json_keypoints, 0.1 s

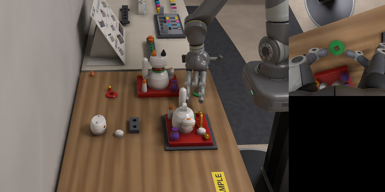R 353 -33 35, -13 6 -99, 34 94 1, 50, tips 0 -38 160, 30 123 159, 0 36 162, -30 122 159. Base. Camera 647 1365 904, -3 -84 -54, -100 4 0
{"arm": {"points": [368.8, -39.8, 153.3, 341.3, -66.2, 34.2, 365.4, 0.1, 34.8], "thumb": [0.0, -37.8, 160.3], "index": [30.3, 123.0, 158.6], "middle": [0.0, 36.0, 161.9], "ring": [-30.3, 122.3, 159.2]}, "base": [0.0, 0.0, 0.000]}

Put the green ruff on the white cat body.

{"arm": {"points": [369.0, -38.7, 149.3, 341.4, -66.4, 30.4, 365.4, 0.3, 30.4], "thumb": [0.0, -38.1, 159.4], "index": [30.3, 125.5, 156.2], "middle": [0.0, 36.3, 162.0], "ring": [-30.3, 125.6, 156.0]}}
